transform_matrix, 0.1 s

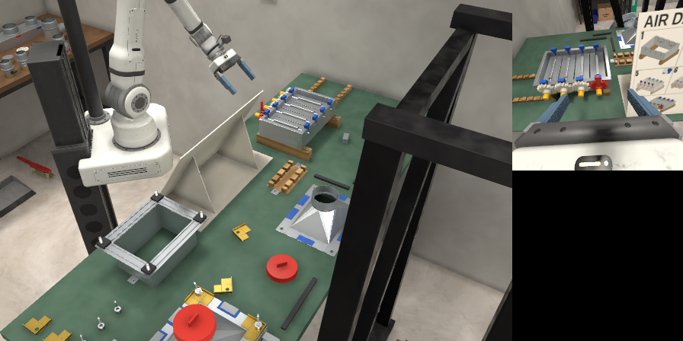R 452 88 202, 55 -54 -64, -70 -71 -1, 110. Base. Camera 193 -1392 1051, 15 75 -64, 98 -21 -1
matrix: 0.452 -0.702 0.550 0.452 -0.452 -0.712 -0.537 0.088 0.769 -0.006 -0.640 0.202; gripper: 0.110
base: 0.000 0.000 0.000

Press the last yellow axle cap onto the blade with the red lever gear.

done
